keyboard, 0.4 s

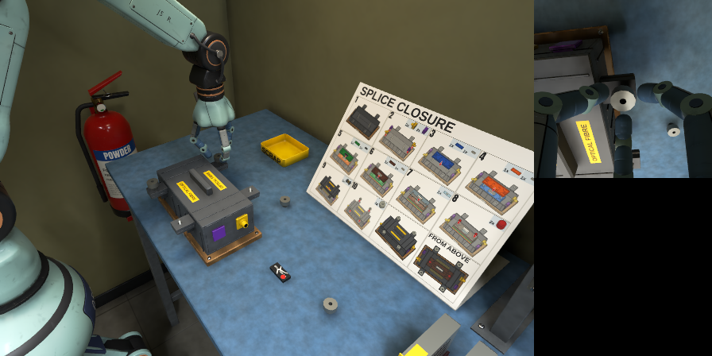R -132 463 726, 0 100 1, 100 0 0, 32, tips 0 -24 146, 20 13 146, -21 13 146. Base. Camera 581, -1 60 80, 100 2 0

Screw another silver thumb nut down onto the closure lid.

> r16 k1
